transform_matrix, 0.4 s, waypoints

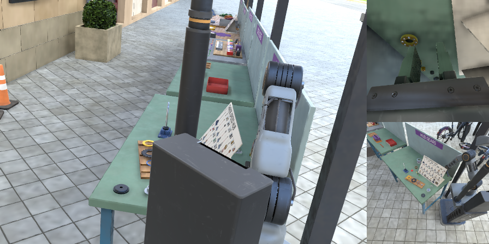R 426 258 905, 25 18 -95, -58 81 0, 28. Base. Camera -630 -392 1617, 66 66 -37, 73 -67 11
matrix: -0.773 -0.583 0.250 0.426 -0.556 0.812 0.176 0.258 -0.306 -0.002 -0.952 0.905; gripper: 0.028
base: 0.000 0.000 0.000

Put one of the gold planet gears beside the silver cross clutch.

matrix: -0.972 -0.189 0.141 0.508 -0.188 0.982 0.024 0.322 -0.143 -0.003 -0.990 0.928
